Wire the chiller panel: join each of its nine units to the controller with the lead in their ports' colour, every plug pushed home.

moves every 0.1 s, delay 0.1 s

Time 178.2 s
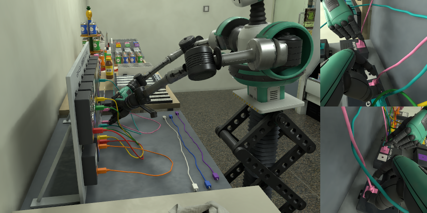C519 R437630612415551488515502401010t515529624i515564626m506544573r490540566l478539559e540560668 L444629567426567489514499401008t515469624i515436625m506457573r490460566l479461559e533551498

Rt500503500i501494500 Lt500496500i501505500
Rt500504500i501494500 Lt500496500i501505500
Rt500505500i501494500 Lt500496500i501505500
R500499499t500504500i501494500 L499498500t500495500i500505500
R498499499t500504500i501494499 L498498501t500495500i500505500
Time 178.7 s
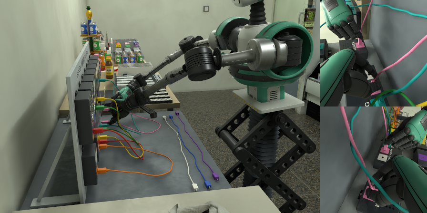C519 R437630612415551488515502401000t515535624i516555626m506544574r490541566l478539559e540561668 L444629567426567489514499401000t515463625i516443626m506456574r490460566l479461560e533552498

R497498499 L497498500t500499499i500502499
R496499500t500505499i500494498r500500499 L496499499t500491497i501509497m500500499r500500499l500500499
Rt500510497i501490497m500500497r500500497l501500498 L496499499t500485495i502514495m500500497r500500497l500500497
R497500500t501516494i502485494 Lt501483494i503517494
Ri503484494m500500497r500500497l501500497 Lm500500497r500500497l501500497
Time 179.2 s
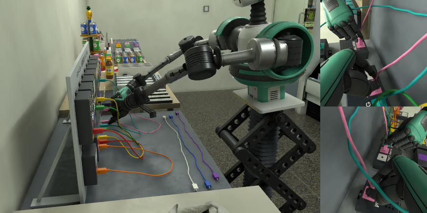C519 R436630612415552488515501401000t515536625i516552626m507544572r490541564l479539558e539561667 L443629567427567489514499401000t516461625i516445626m506456572r490460564l479461558e533551499

Rt501516495m500500497r500500497 Lm500500497r500500497l501499498
Rt501516495m500500497r500500497l500500498 Lm500500497l501499498
R496499500m500500497r500500497l500500498 L496499498m500500497r500500497l500500498
R494499500 L494499497
R493499500m500500497r500501497l500501498 L492499496m500500497r500499497l500500498
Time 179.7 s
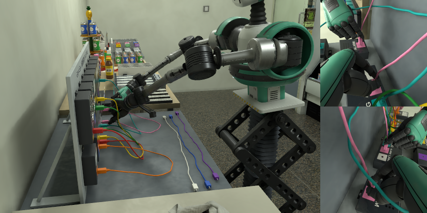C519 R436630612415552488515501401000t516538624i519551626m507544568r490540560l479540555e539561667 L443629567427567489514499401000t517461624i517446626m506456568r490460560l479460554e533551499

R491499499 L491500496
R490500499m500500497r500501498l500501498 L490500495m500500497r500499498l500499498
R489499498 L489500495
Rm500501498r499501498l500501498
Lm500499498r500499499l500499499
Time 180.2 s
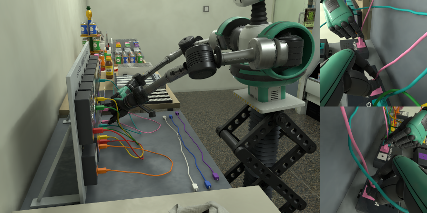C519 R435630612415552488515502401000t516538624i520551626m507544564r490541557l478541552e538561666 L443629567427567490513499401000t519461624i517446626m507456564r490459557l478459552e533551501

L490500494
hold
Lr499499499
R492499499 L488499493
L486500492
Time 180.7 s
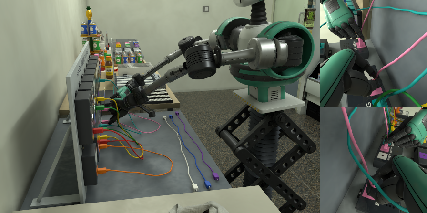C519 R435630612415552488515502401000t517538624i520551626m507545563r490542556l478542551e538561666 L443629567427568490513499401000t519460624i517446626m507455562r490458556l478458551e533551501

L486501492
L487502492
R491499498
hold
R491499499 L491497494
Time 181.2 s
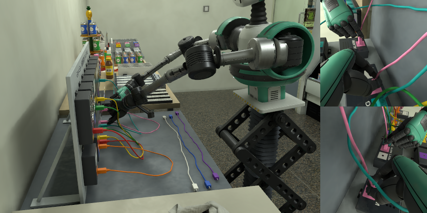C519 R435630612415552488515502401000t517539624i520551626m507545563r490542556l478542551e537561666 L442629567427567490513500401000t519461624i517446626m507455562r490458556l478458551e533552502

R490499499 L490495494
R489498499
R488498499
R486497499 L490498495
R485497499 L490499495
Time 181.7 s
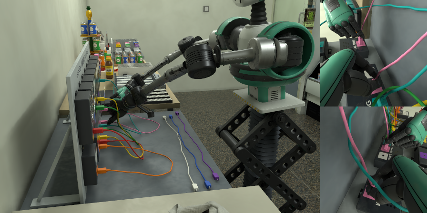C519 R435630612415552488515501401000t517539624i520552626m507545563r490542556l478542551e537561666 L442629567427568490513499401000t519461624i517446626m507455562r490458556l478458551e533551502

hold
hold
R493500499r500501500 L495501497i502514494r500499500
R499501500t498506498i499490496m500500502r500500501l500499501 L499502499t497491496i501508496m500500502r500500502l500501501
R501502500t498496500i497503499m500499507r500499506l501498506 L501502500t497503499i499496499m500501507r500502506l500501503
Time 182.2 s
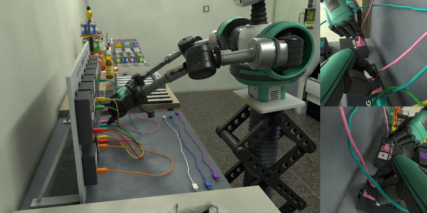C519 R435630612415552488515502401000t518540624i520552626m507545563r490542556l478542551e537561665 L442629567427567490514499401000t518461624i517446626m507455562r490457556l478458551e533551501

R501502500t498488501i497513500m500500508r501497506l501498505 L501501500t497512500i498488500m500501511l501502507
R501500500t498488501i497516500r500499507l501499507 L502499500t498513500i498487500r500502507l501501504
R502496501t498488501i497517500m500500505 L503496500t498512501i498488501m500500505
R507490501t499495500i498507500r500501503l500500502 L508489501t499504500i499496500r500500502l500500502
R514484501t500499500i499501500r500500502l500500501 L516484502500499500500r500500502e501490483
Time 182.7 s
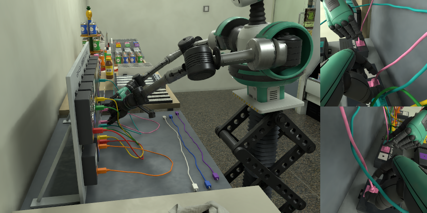C519 R435630612415551488515501401015t515526625i515568625m507544573r490540565l479539559e538561667 L443629566427567489514499401015t515474624i515432625m507456574r490460565l478460557e533551499

R528484501500503500500t500501500i500498500 L531485502500497499500t500499500i500501500
R539486499500506500500 L543488501500496499500i500501500l501500501
R541489498499506500500 L544490500500496499500l501500501
R537491498499506501500 L540492499500495499500
R532494499499506501500i500499500 L534494499499495499500
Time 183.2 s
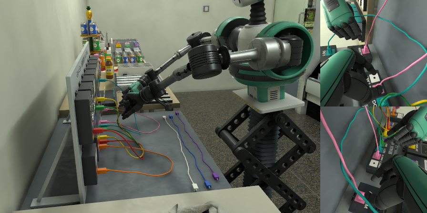C519 R452623612414551494507501400014t515526625i515568625m507544574r490540566l479539560e551556677 L461622567428568485520499402014t515473624i515433625m507456574r490460566l479461559e535548486

R524495499499505500500 L526496497499496499500e503495490
R517495499500504500500 L518496495500496500500e502495493
R514495499500504500500 L515497494500496500500e502498494
R514496499499504500500 L514497493499496499500
R514496500499504500500 L514497493499496499500
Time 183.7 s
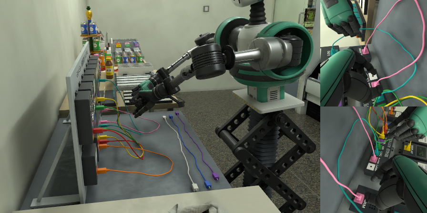C519 R464620612414551502498500400014t515526625i515567625m507544574r490540566l479539560e563558682 L473620565430568479527499404014t515473624i515433625m507456574r490460566l479461559e537547480

R514496500500505500500e516507503 L515497494500496500500
R515495499500507499500e517508503 L516496486500494501500
R518492499500512499500 L517494469499488501500
R516489499500516499500 L517493456499483502500
R511489500500518499500 L516492450499482502500e515498473
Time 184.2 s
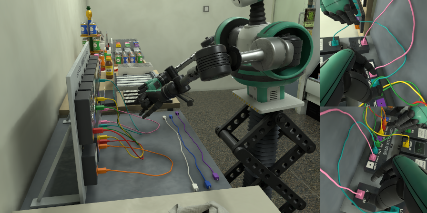C519 R472617612416552514483500401014t515526625i515567625m507544574r490540566l479539560e572562684 L482617554433567468541499409014t515473624i515433625m507456574r490460566l479461559e540547474

R506491500499518498500 L514493449499482502500e515496476
R505492500499518498500 L512494449499481502500e516497476
R506495500499518498500 L512495449498481502500e516500479
R508498500500518499500 L514497449498481502500e517501479
R510500500500518499500 L516500450498480501500e517502480
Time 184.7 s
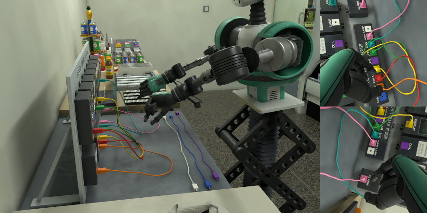C519 R476614613427555540452499412014t515526625i515567625m507544574r490540566l479539560e576574681 L489614527444564447569500428014t515473624i515433625m507456574r490460566l479461559e549546460

R513503501499517498500 L519504452499480501500e517504482
R514507502499517498500 L521508454499480501500e516506485
R516511503499518499500 L523512455498480500500e515507486
R517512503499518499500 L525514456498480499500e516510487
R518514503499518499500 L526515457499481500500e517510488
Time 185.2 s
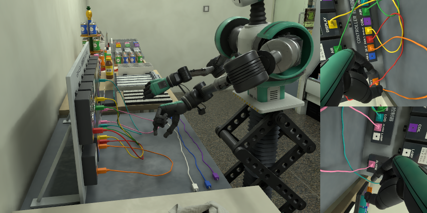C519 R485617615444558560426499433014t515526625i515567625m507544574r490540566l479539560e579590671 L501617501466563430590500456014t515473624i515433625m507456574r490460566l479461559e558548450

R518514503500518499500 L525515457499481500500e518509488
R519515503500518499500 L525515456499481500500e519507488
R518515503499518499500 L526515456499480500500e519506489
R518515503499518499500 L526514457499480500500
R518516504499517499500 L525516459498482499500
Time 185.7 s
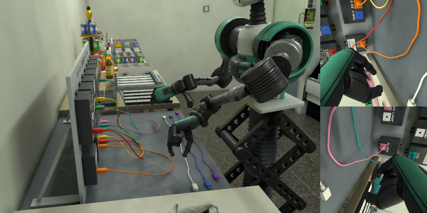C519 R495625617468559574408499460014t515526625i515567625m507544574r490540566l479539560e584602659 L516625478492562422600501490014t515473624i515433625m507456574r490460566l479461559e569552443

R519520504499516499500 L523519461498483500500
R517523503499513499500 L519522469499486500500
R512524502500508499500 L512524483500492500500
R506519502 L506520494500497500500
R502510501 L502510499
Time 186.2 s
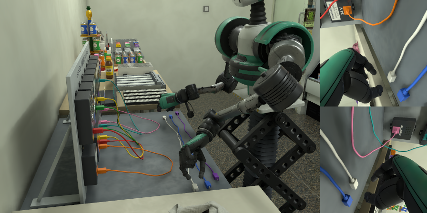C519 R505636619485560578402500482014t515526625i515567625m507544574r490540566l479539560e589607651 L527636462511561421599500514014t515473624i515433625m507456574r490460566l479461559e576557440

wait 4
R500499500
hold
R500499500
hold
hold
R500505500499501500500 L499505500
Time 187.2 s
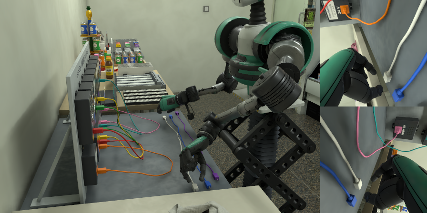C519 R505637619485560578402500481014t515526625i515567625m507544574r490540566l479539560e590607651 L527638462511561421599500514014t515473624i515433625m507456574r490460566l479461559e576558440

R500510500 L499510501501501500500
R500513500499501500500 L500512501
R500513500 L500512501
R500512500499500500500e499500501 L500511500
R500511500e498500502 L500509500
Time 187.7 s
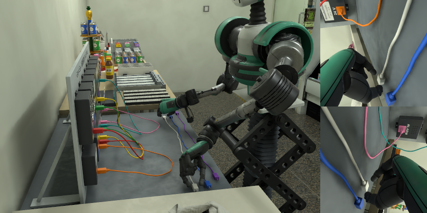C519 R505642619486561578401500483014t515526625i515567625m507544574r490540566l479539560e591608650 L527642462510561422599500513014t515473624i515433625m507456574r490460566l479461559e575560442

R500506500 L500505500
hold
hold
R500501500t501504500i500497500 Lt501497500i500502500
Rt502506500i501495500 Lt501495500i500504500
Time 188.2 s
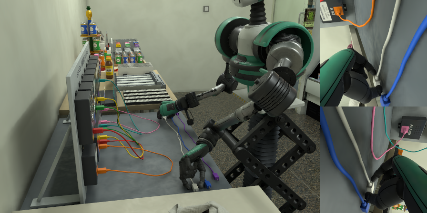C519 R505645619486562577402500482014t514527625i515567625m507544574r490540566l479539560e590608650 L527644462510561422599501513014t514473624i515433625m507456574r490460566l479461559e574561442

R501501500i501494500
Rt501506500i501493500 Lt501495500i501505500
Rt501506500i501493500 Lt501496500i501506500
Rt501506500i501492500 Lt501496500i501507500
Rt501502499i501494499 Lt501495500i501508499
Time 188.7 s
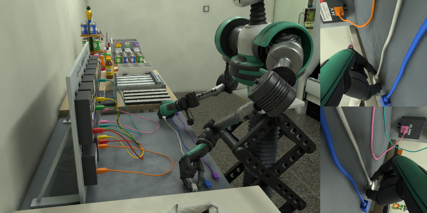C519 R505645619486562577402499482005t514534625i515563627m507544574r490540566l479539560e590608650 L526644463510561422599501513007t514467624i515435626m507456574r490460566l479461559e574561442

Rt502508497i502488496m500500499r500500499l500500499 Li501509499
Rt502516494i503481493m500500497r500500497l501500497
Rt502521492i504477491 Lt501493498i502512497m500500499r500499499
Rm500500497r500500497l501501497 Lt502486495i503519493m500500497r500500497l500500498
Ri504477491m500500497r500500497l501500497 Lt503480492i505525490
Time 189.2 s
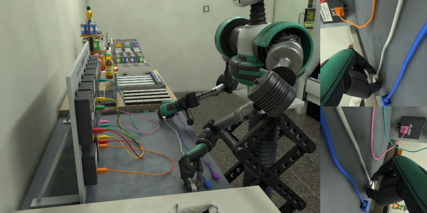C519 R505645619486562577402499482002t514535624i515561626m507544571r490540563l479539557e590608650 L526644463509561422599501513003t515464625i515438627m507456574r490460566l479461559e574561442

Rt503520493m500500497l500500498 Lm500500497r500500497l501500497
Rm500500497r500500497l500500498 L502503500501500498500i503525490m500500497r500500497
R501501500 L503507502t503481493m500500497r500500497l501499498
Rm500500497r500501497l500501498 Li495522491m500500497r500500497l500500498
Lt508481493i492515493m500500497r500500497l500500498
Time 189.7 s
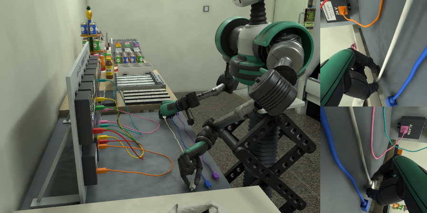C519 R505645619486562577402499482002t515536624i515561626m507544567r490540559l479540554e590608650 L525642462509561421599503513000t507463623i527447624m507456569r490460561l479460555e574561442

Rm500500497r500501498l500501498
Li500517492m500500497r500499497l500499498
Rm500501498r499501499l500501499 L500500500500500500500
L500500500t509478493i503520492m500499497l500499498
hold
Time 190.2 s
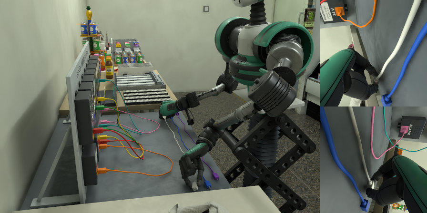C519 R505645619486562577402499482002t515536624i515561626m507545564r490542557l478541551e590608650 L526644463510561421599501513001t507466624i519444625m507456564r490459557l478459552e574561442

Rm500500499r500501499 Lt506479493i499518492r500499499l500499499
Lt511480493
hold
Li502518492r500498499
hold
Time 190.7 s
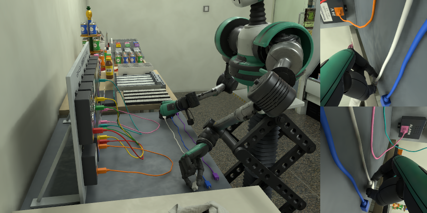C519 R505645619486562577402500483002t515535624i515560626m507545563r490542556l478542551e590608650 L526644463510561422599501513001t503466623i516445625m507455563r490459556l478458551e574562442

Lt510481495i503517493
L500501500t503492498i501507497r500501500
L501502499501500499500t499500500i499500500
L501502498t499501500i499499500
L501502498500500499500t500501500i499498500
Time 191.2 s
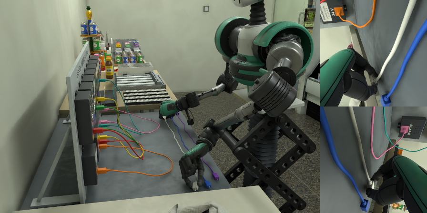C519 R505645619486562577402499482002t515535624i515560626m507545563r490542556l478542551e590608650 L527644463510562422599500513004t503468624i516444625m507455563r490458556l478458551e574561442

Lt501501500i500497500
L500501499t501503499i499495500m500500501r500500501
Lt507506500i499489500m500500502r500501504l500500503
Lt509505500i499488500m500501507r500501503l501502505
Lt508502501i499489501m500501504r500501506l501503504
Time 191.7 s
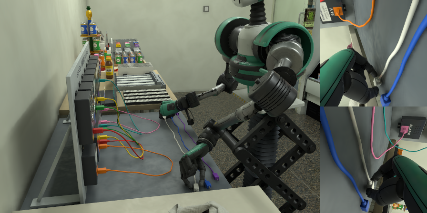C519 R505645619486562577402499482002t515535624i515560626m507545563r490542556l478542551e590608650 L527644463510561422599500513012t508473624i515437624m507455564r490459558l478458553e574561442

Lt505499501i500493501m499501507l501502504
Lm499500505l500501504
Lm500500505r500500502l500500503
L500498500i500499501r500500502
L500496500t501500500i500501501
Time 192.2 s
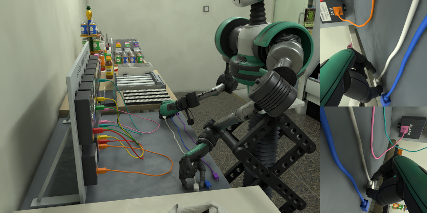C519 R505645619486562577402499482002t515535624i515560626m507545563r490542556l478542551e590608650 L527644463510561422599500513016t514473625i515429625m506457573r491460564l479461559e574561442

L499492500i500503500r500500502
L499489500i500505500
L500488500
L501487500i500502500
L500491500
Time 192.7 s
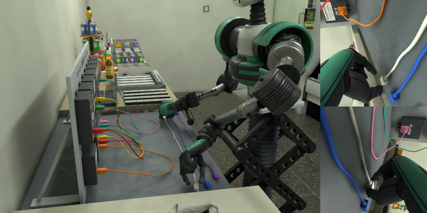C519 R505645619486562577402500483002t515535624i515560626m507545563r490542556l478542551e590608650 L527639462510562422599500513014t515473625i515432626m507457574r491460566l479461559e576559441

hold
hold
L500501500500502500500
L501502500500504500500
L502502500500505500500e510502496
L502502500500506500500e512503496
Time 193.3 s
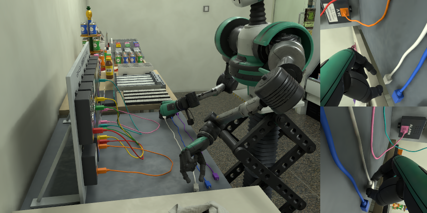C519 R505645619486562577402500483002t515535624i515560626m507545563r490542556l478542551e590608650 L527638462508562422599500510014t515473625i515433626m507456574r491460566l479461559e578558440

L502502500500506500500
L502502500500505500500
L501503501500505500500
L501503500500505501500e509502497
L502505500500505500500
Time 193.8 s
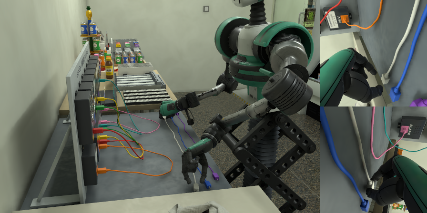C519 R505645619486562577402500482002t515535624i515560626m507545563r490542556l478542551e590608650 L528639463500561421600500500014t515473625i515433626m507456574r491460566l479461559e582559438

L502508500500504500500
L500510500500503500500
L500511500
L500507500
hold
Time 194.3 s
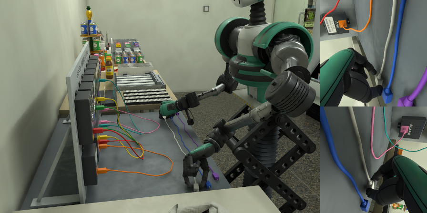C519 R505645619486562577402499483002t515535624i515560626m507545563r490542556l478542551e590608650 L528644462495561421600500494014t515473625i515433626m507456574r491460566l479461559e584561438

hold
Lt500495500i500507500
hold
Lt501495500i501508500
L500501500t500495500i501509499
Lt500495500i501509499
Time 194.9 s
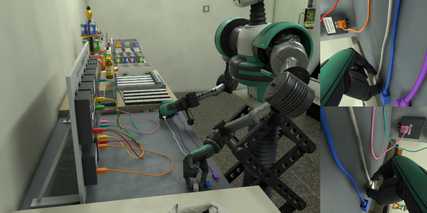C519 R505645619486562577402499482002t515535624i515560626m507545563r490542556l478542551e590608650 L528644463495561421600500494007t515469625i515438626m507456574r491460566l479461559e584561438

Lt500499499i501506498
Lt501491497i502512496m500500499r500500499l500500499
Lt502484494i503519493m500500497r500500497l500500497
Lt503479492i504522491l501500497
Lm500500497r500500497
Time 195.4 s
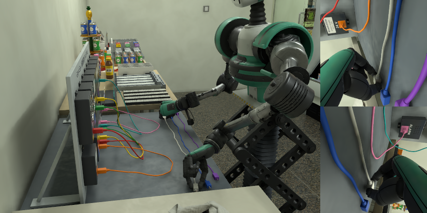C519 R505645619486562577402499482002t515535624i515560626m507545563r490542556l478542551e590608650 L528644463495561421600500494003t515467624i516441626m507456573r491460565l479461558e583561438

Li504522491m500500497r499500497l501499498
Lm500500497l500500498
Lm500500497r500500497l500500498
Lt502481494m500500497l500500498
Rt502519493i504477490 Lm500500497r500499497l500499498
hold
